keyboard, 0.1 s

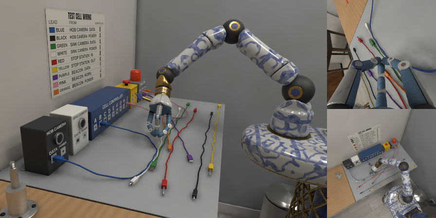R 1 369 841, -8 67 -74, 7 75 66, 3, tips 0 -9 146, 7 5 146, -9 5 146. Base. Camera 433, 2 32 95, 100 -7 0

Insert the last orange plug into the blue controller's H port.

> d2 f1 w1 z4 thumb 0 -3 0 index 2 1 0 middle -3 1 0
